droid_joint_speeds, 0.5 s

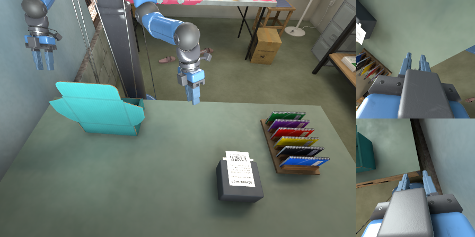R joints -12 -44 132 -8 -54 15, 296 -196 980, 57 0 -82, 1 -100 0, 38. L joints 34 -1 107 -1 -90 -87, 418 446 973, 22 17 -96, -77 -58 -28, 24. Torso joints 834. Base. Camera 880 422 1455, -60 -4 -80, -8 100 1

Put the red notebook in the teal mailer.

[0.04, -0.02, 0.01, 0.03, 0.02, -0.04, 0.60, 0.25, 0.55, -0.60, -0.25, -0.23, -1.14, 0.75, 0.000, 0.000, 0.000, 0.000]
